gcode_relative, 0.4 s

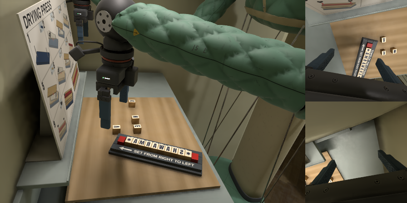R 852 -122 213, 0 0 -100, 0 -100 0, 110. L 681 417 196, 0 0 -100, -30 -95 0, 110. Camera 663 857 487, -13 -85 -51, -99 9 11

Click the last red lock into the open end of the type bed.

T1 G91 G1 X0.0 Y0.2 Z0.0
T2 G91 G1 X1.0 Y3.0 Z4.8 A0.0 B0.0 C0.0 S110.0
